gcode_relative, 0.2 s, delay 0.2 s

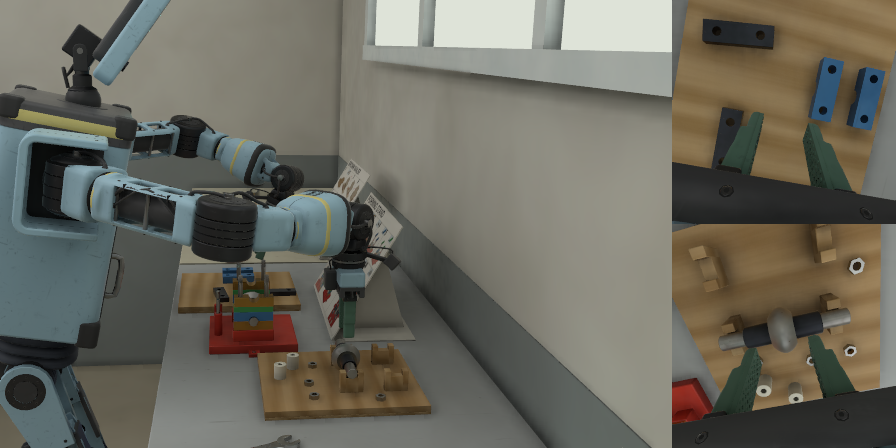R 509 -326 121, 0 -1 -100, -14 -99 1, 47. L 457 294 113, -33 4 -94, 14 99 0, 40. Base. Camera 70 -1742 648, 27 94 -22, 96 -27 3

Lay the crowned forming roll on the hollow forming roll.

T2 G91 G1 X-4.5 Y42.9 Z-14.5 A0.4 B-0.3 C0.0 S39.9
